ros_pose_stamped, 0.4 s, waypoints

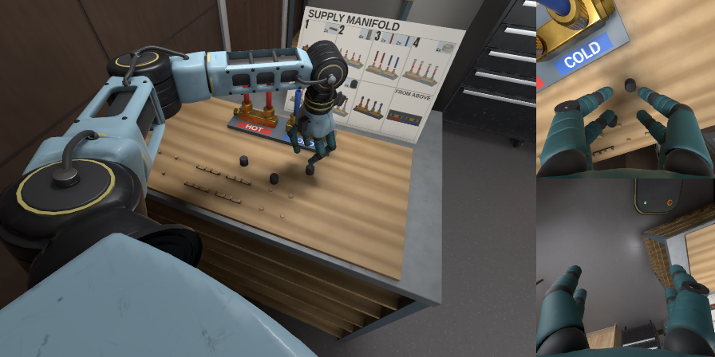R 447 -320 360, 0 0 -100, 0 100 0, 112, tips 19 -66 131, 19 66 131, -19 66 131, -19 -66 131. L 497 283 92, 0 0 -100, -9 -100 0, 31, tips 18 24 131, 19 -24 131, -19 -24 131, -19 24 131. Base. Head 44 53. Camera 107 51 563, 43 42 -80, 69 -72 0
right_pose: {position: {x: 0.4469, y: -0.3203, z: 0.3601}, orientation: {x: 0.000, y: -1.000, z: 0.000, w: 0.001}}
right_gripper: {position: 0.1117}
right_thumb: {thumb_x: 0.0186, thumb_y: -0.0659, thumb_z: 0.1311}
right_index: {index_x: 0.0186, index_y: 0.0658, index_z: 0.1312}
right_middle: {middle_x: -0.0186, middle_y: 0.0658, middle_z: 0.1312}
right_ring: {ring_x: -0.0186, ring_y: -0.0658, ring_z: 0.1312}
left_pose: {position: {x: 0.4970, y: 0.2834, z: 0.0918}, orientation: {x: -0.999, y: 0.045, z: -0.002, w: 0.001}}
left_gripper: {position: 0.0314}
left_thumb: {thumb_x: 0.0181, thumb_y: 0.0237, thumb_z: 0.1311}
left_index: {index_x: 0.0186, index_y: -0.0240, index_z: 0.1307}
left_middle: {middle_x: -0.0186, middle_y: -0.0237, middle_z: 0.1309}
left_ring: {ring_x: -0.0186, ring_y: 0.0238, ring_z: 0.1311}
base: {forward: 0.0000, left: 0.0000, turn_left: 0.000}
head: {pan: 0.763, tilt: 0.922}

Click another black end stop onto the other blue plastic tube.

right_pose: {position: {x: 0.4468, y: -0.3205, z: 0.3600}, orientation: {x: 0.000, y: -1.000, z: 0.000, w: 0.001}}
right_thumb: {thumb_x: 0.0186, thumb_y: -0.0658, thumb_z: 0.1312}
right_index: {index_x: 0.0186, index_y: 0.0657, index_z: 0.1312}
right_middle: {middle_x: -0.0186, middle_y: 0.0657, middle_z: 0.1312}
right_ring: {ring_x: -0.0186, ring_y: -0.0657, ring_z: 0.1312}
left_pose: {position: {x: 0.4812, y: 0.2750, z: 0.0550}, orientation: {x: -0.999, y: 0.045, z: 0.000, w: -0.002}}
left_gripper: {position: 0.0315}
left_index: {index_x: 0.0186, index_y: -0.0246, index_z: 0.1307}
left_middle: {middle_x: -0.0186, middle_y: -0.0238, middle_z: 0.1309}
left_ring: {ring_x: -0.0186, ring_y: 0.0241, ring_z: 0.1311}
